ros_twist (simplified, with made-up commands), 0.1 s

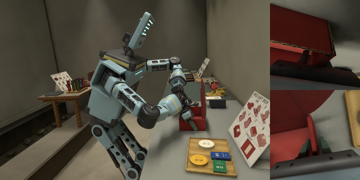R 521 -108 23, 46 4 -89, 8 -100 -1, 35. L 503 123 23, 46 3 -89, -7 100 0, 35. Base. Camera 535 -1250 546, -31 93 -22, 95 29 -11

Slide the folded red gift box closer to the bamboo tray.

right_twist: {linear: {x: -0.005, y: -0.007, z: 0.240}, angular: {x: 0.00, y: 0.00, z: 0.00}}
right_gripper: {position: 0.035}
left_twist: {linear: {x: -0.001, y: 0.004, z: 0.266}, angular: {x: -0.09, y: 0.02, z: 0.02}}
left_gripper: {position: 0.035}
cmd_vel: {linear: {x: 0.000, y: 0.000}, angular: {z: 0.00}}
